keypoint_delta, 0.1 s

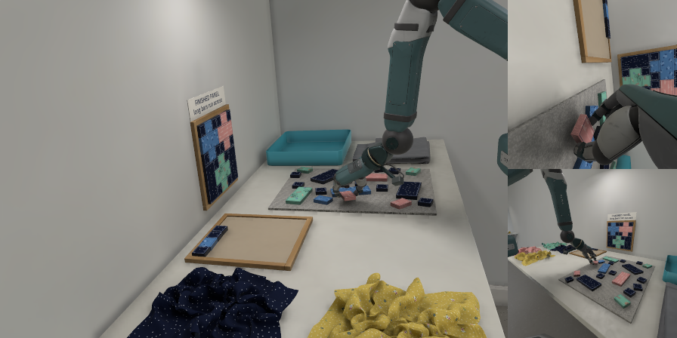R 223 478 1176, 1 81 58, -100 0 2, 20, tips 15 21 124, 15 69 125, 7 43 72. Base. Camera 518, -3 30 95, 99 10 0

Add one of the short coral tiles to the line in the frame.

R467478501496509486505509486t500502500i500498499m500500500 B500500500
